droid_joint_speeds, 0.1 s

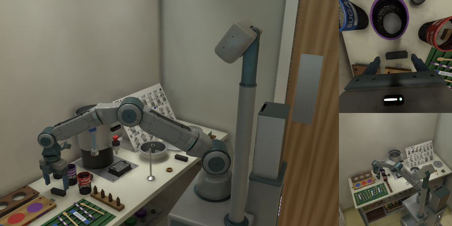R joints -23 54 2 60 -2 66 112, 669 268 48, 0 0 -100, -100 -5 0, 89. Torso joints 421. Base. Camera -273 1097 842, 41 -83 -38, -90 -44 -1

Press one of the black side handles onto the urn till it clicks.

[0.00, -0.01, 0.01, 0.07, 0.00, -0.06, -0.03, 0.19, 0.000, 0.000, 0.000, 0.00]
